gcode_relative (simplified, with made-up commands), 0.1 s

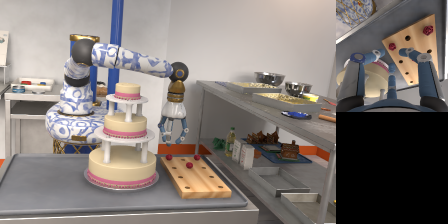R 386 386 102, -2 -1 -100, 75 66 -2, 37, tips 0 -27 147, 23 13 147, -23 13 147. Base. Camera 1620 207 480, -97 13 -21, 11 99 9

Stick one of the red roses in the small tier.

G91 G1 X-0.2 Y-0.2 Z-5.4 A0.0 B0.0 C0.0 S38.2
